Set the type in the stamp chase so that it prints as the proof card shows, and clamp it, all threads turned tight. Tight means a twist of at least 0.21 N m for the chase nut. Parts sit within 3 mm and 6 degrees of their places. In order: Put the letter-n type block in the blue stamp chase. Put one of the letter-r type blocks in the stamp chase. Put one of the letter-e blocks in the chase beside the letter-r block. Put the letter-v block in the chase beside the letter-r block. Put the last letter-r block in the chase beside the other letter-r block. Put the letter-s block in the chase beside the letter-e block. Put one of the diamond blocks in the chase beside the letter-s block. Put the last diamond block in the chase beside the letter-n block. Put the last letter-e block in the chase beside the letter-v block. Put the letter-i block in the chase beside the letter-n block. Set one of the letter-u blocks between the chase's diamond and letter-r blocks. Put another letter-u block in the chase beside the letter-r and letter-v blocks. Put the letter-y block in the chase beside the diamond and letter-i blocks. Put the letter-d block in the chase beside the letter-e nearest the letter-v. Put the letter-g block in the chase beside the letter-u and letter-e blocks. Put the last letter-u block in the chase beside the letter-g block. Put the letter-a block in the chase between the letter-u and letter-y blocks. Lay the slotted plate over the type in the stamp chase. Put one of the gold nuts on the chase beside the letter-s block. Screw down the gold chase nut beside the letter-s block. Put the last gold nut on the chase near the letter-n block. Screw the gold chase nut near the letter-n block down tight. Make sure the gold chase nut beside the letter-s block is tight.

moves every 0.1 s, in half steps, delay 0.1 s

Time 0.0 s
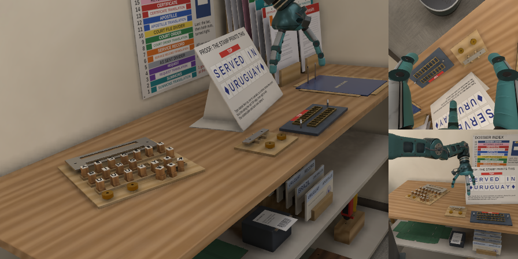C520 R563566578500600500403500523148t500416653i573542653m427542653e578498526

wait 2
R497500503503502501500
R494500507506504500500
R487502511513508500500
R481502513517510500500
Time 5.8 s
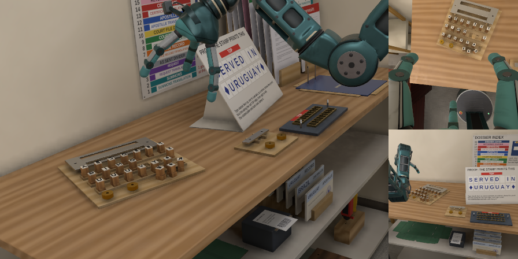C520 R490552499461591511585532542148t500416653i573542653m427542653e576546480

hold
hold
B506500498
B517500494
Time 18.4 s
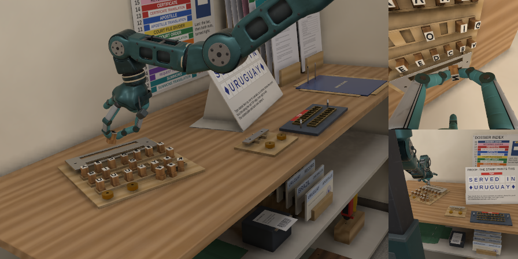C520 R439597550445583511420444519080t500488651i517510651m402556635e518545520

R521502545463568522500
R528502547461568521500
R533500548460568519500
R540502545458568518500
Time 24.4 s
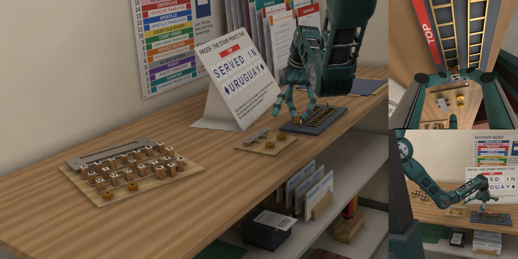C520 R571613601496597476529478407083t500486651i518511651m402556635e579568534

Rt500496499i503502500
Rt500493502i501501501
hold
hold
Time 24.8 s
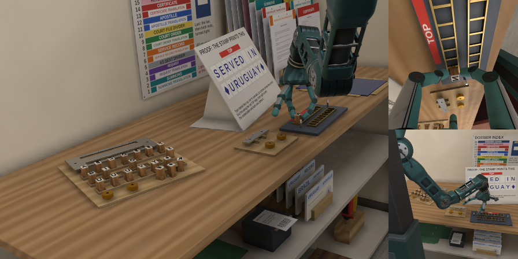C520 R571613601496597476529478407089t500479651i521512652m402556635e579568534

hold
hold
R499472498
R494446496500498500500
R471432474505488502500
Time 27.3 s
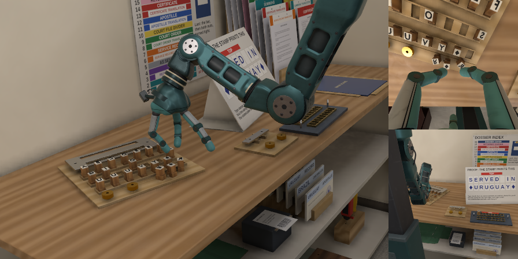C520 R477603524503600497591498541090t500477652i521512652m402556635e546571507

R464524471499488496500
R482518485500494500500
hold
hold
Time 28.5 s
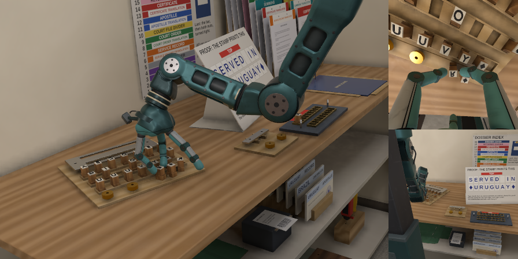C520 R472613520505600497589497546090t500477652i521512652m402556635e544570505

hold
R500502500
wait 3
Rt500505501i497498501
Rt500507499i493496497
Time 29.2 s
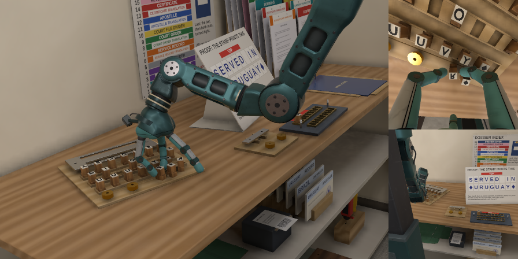C520 R472614520504600497589497546090t500477652i521512652m402556635e544570505

Rt500508498i493496497
Rt500509497i493496497
Rt500508498i493496497
hold
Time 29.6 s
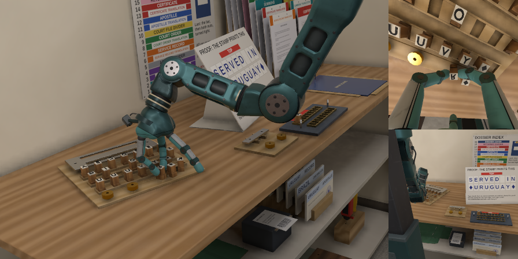C520 R472614520504600497589497546081t500485651i516509651m402556635e544570505

Rt500505499i493496496
hold
hold
R500470500
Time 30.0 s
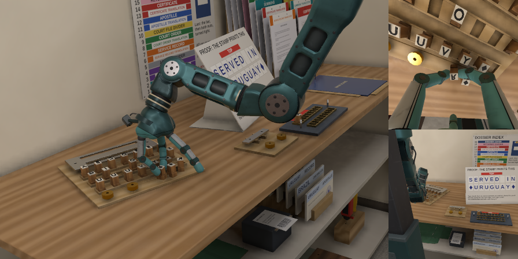C520 R472614520504600497589497546081t500486652i516509650m402556635e544570505

R500442506503498501500
R491430538514492508500
R482434573527484515500
R479438598537480520500
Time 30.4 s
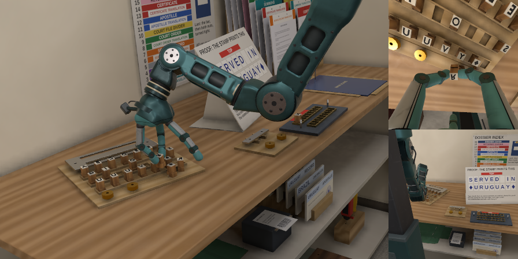C520 R471605523502600502588497548081t500485652i515509650m402557635e542569506

R480442606542478521500
R483440609545476517500
R487438607547476517500
R490434606548478514500
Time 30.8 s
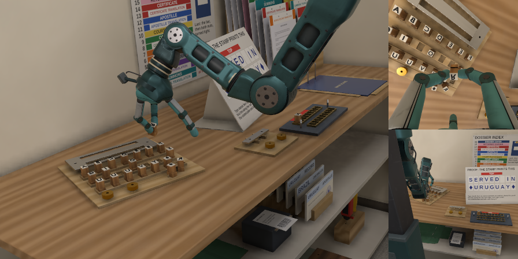C520 R467590548484593533578491562081t500485652i515509650m402556635e540566513

R494432605549480512500
R500430603550480507500
R505430600551480505500
R511426598551480500500
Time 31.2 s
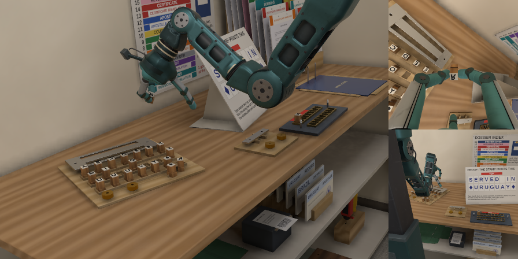C520 R466577568473578556571476567081t500485652i515509650m402556635e540565517

R517426596552482496500
R521424597553482493500
R527426596553482489500
R534426596554482484500
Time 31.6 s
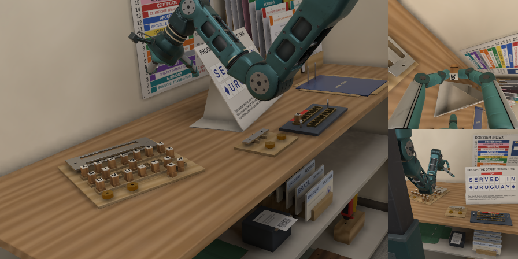C520 R470559592464551578559447561081t500485652i515509650m402556635e540562525

R540428596556484477500
R548434595555486469500
R555440595553486463500
R563452596550484456500
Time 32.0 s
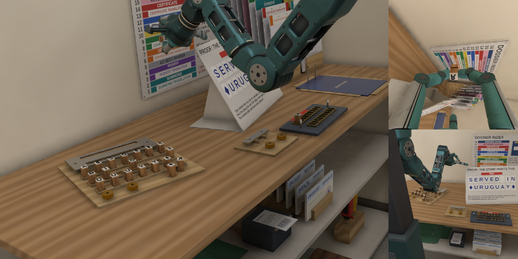C520 R478546609462528588542421544081t500485652i515509650m402556635e542559531

R572462595546486446500
R582476593542486440500
R587488591535486434500
R593506583525488431500
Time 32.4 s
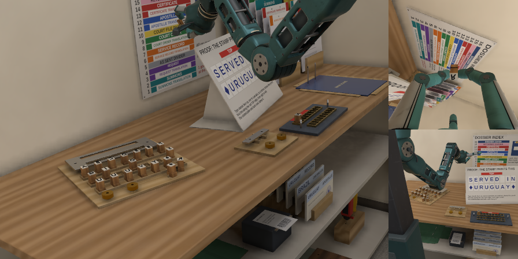C520 R496537631458514590498401514081t500485652i515509650m402556635e548554542

R594522576515490431500
R600536567506490430500
R601544558498488432500
R603552547493488434500
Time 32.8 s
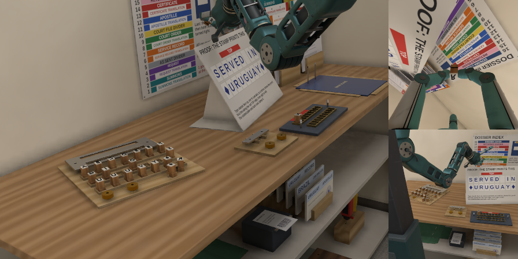C520 R516542646460527588449414504081t500485652i515509650m402556635e554550549

R604558538487488437500
R604562527480486439500
R603566519475486443500
R601570507472484447500
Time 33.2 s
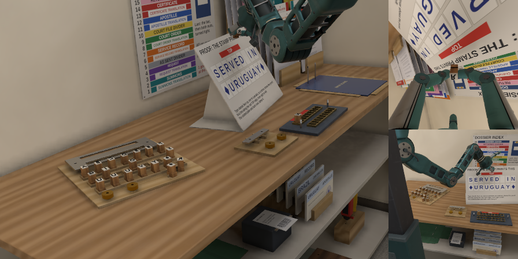C520 R536553653468550580420440505081t500485652i515509650m402557635e559548553

R599572497468482450500
R596574488464480454500
R594578478460478455500
R588578467457474458500
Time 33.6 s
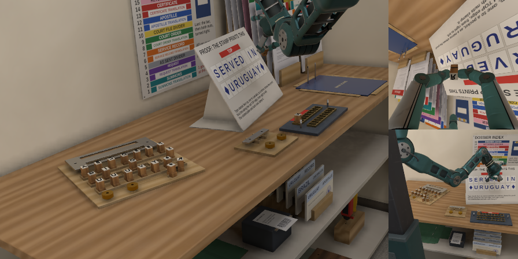C520 R557569652481576562404473503081t500485652i515509650m402557635e565545557

R583580458454472464500
R577582450449468468500
R571582444447466473500
R558572444452468480500
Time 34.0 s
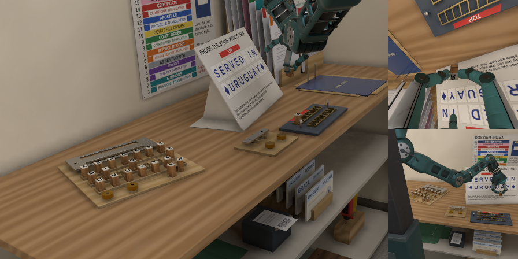C520 R575587642494596529401498487081t500485652i515509650m402557635e570544559

R548566446458470486500
R535552457467476491500
R524540468476484494500
R511520483488492496500
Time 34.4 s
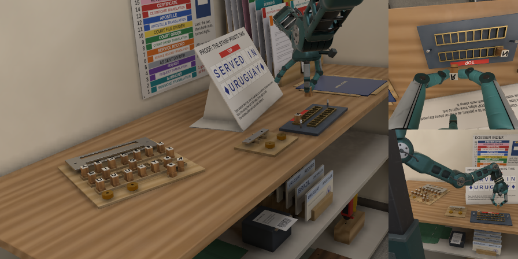C520 R587602629502600495407500465081t500485652i515509650m402557635e575544560

hold
R500500500
hold
R500502500
R500508500
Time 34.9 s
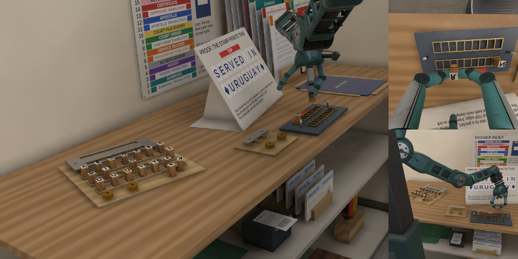C520 R588604628503600492407500462081t500485652i515509650m402557635e575544560

R499516498
R499524498
R499526498
R500522500
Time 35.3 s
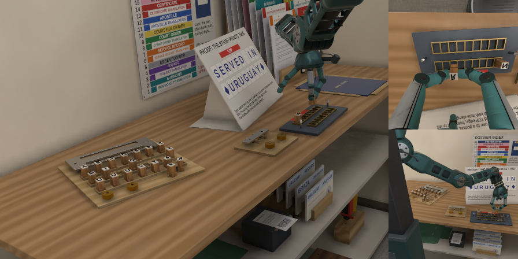C520 R588607627503600492407500463081t500485652i515509650m402557635e575544560

R500516500
R500512500
R500508500
R499504503
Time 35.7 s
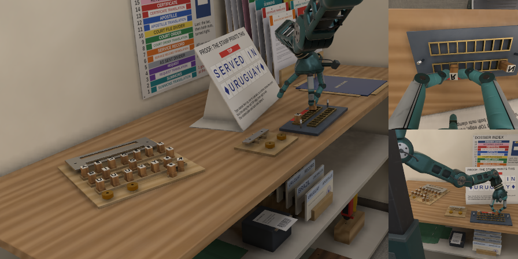C520 R588611627503600492407500463081t500485652i515509650m402556635e575543560

R500502504
R500500504
R499500503502502499500
R500502500504502500500
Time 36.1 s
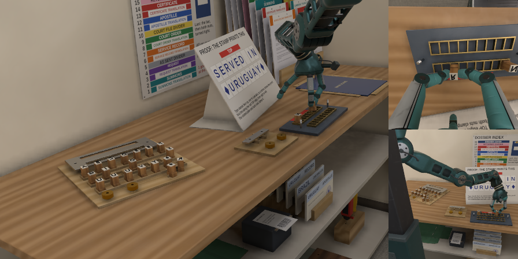C520 R587612628503600492407500463081t500485652i515509650m402557635e574542561

R499506498507500502500
R502508493514500503500
R503506490521500505500
R502506489521500505500
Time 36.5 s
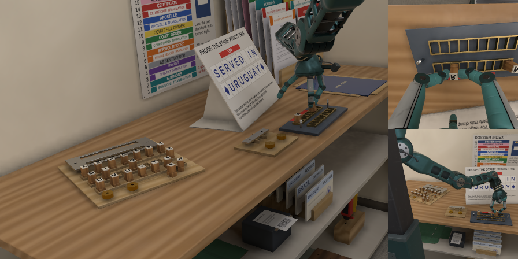C520 R587612628502600498407501463081t500486652i515509650m402557635e575547557

R502502493516500503500
R500502496509500501500
hold
hold
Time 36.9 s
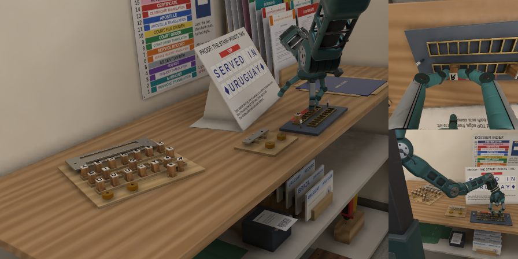C520 R588613627500600510407504464081t500485652i515509650m402557635e576556549

hold
R500500500t500496499i503502500
hold
Rt500496499i503502499
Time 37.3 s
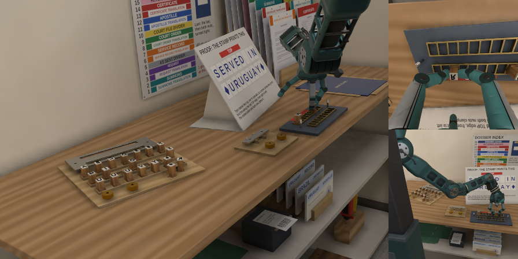C520 R588613626500600510407504463083t500484652i517510650m402557635e576557548

Rt500495500i503502499
Rt500495501i504502501
Ri501501502
Ri499499501
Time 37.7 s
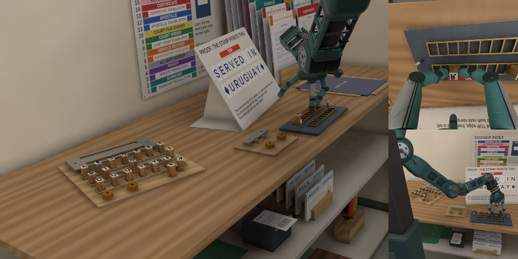C520 R588613626500600510407504463089t500478652i520511649m402557635e576557549

Ri499499501
Ri500500501
hold
Ri500500501
Ri500500501
R500494500
R500472500
R492448496500498500500
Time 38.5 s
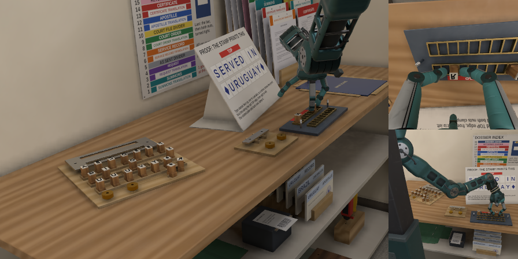C520 R588612626500600510407504464090t500477652i520512653m402557635e576557549

R459448475508492499500
R419464449517486500500
R396484432528482500500
R389496431537478503500
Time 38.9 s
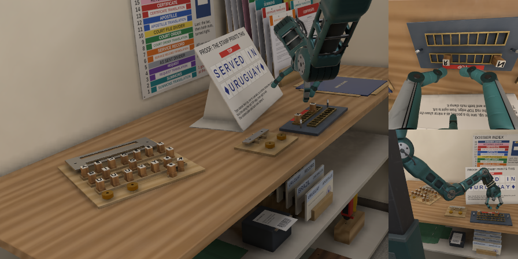C520 R580604622500599516409507459090t500477652i520512653m402557635e573562542

R388504429545474507500
R390504428551470511500
R392504429554468514500
R392504429555468516500
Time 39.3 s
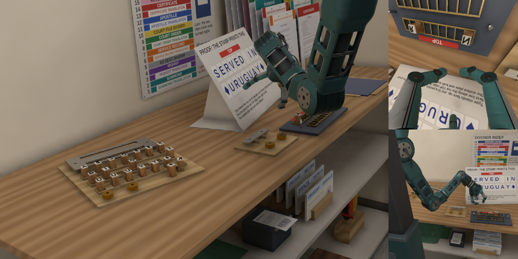C520 R556603609492589545417519448090t500477652i520512653m402557635e570575516

R391506432551466517500
R389506432545464517500
R390506434531462514500
R390504434518462508500
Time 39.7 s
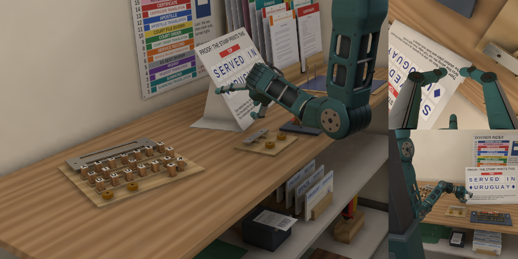C520 R530603595468564570429533437090t500477652i520512653m402557635e579580492

R391502436502462499500
R389500437488462490500
R388498439477462479500
R388498439467464470500
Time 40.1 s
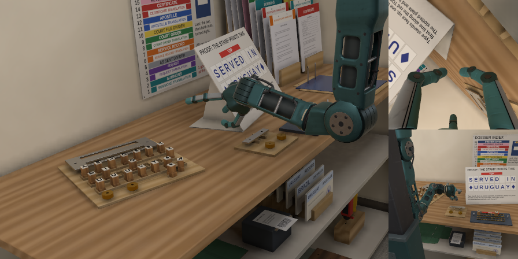C520 R510603583453563562446535423090t500477652i520512653m402557635e577580492

R386498440462464461500
R384498441460464455500
R386498440461466453500
R385498438463470452500
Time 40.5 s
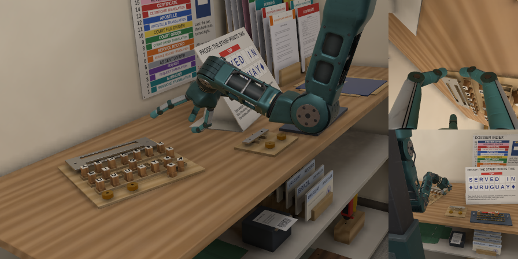C520 R483603569464589527479521404090t500477652i520512653m402557635e551573506

R387498438467472457500
R390498441474476465500
R406502448482480475500
R424506456489486483500
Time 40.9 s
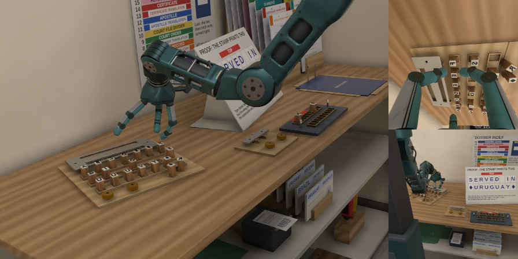C520 R460604556489599502501502400090t500477652i520512653m402557635e524555513

R448512468494492489500
R467514480497494497500
R484512491
hold
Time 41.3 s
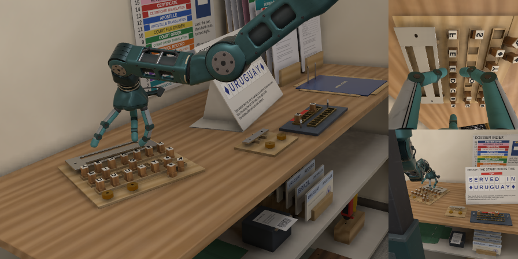C520 R450606551496600497507497400090t500477652i520512653m402557635e516547513

R500500500500500500500
hold
hold
R503510501
R503520501
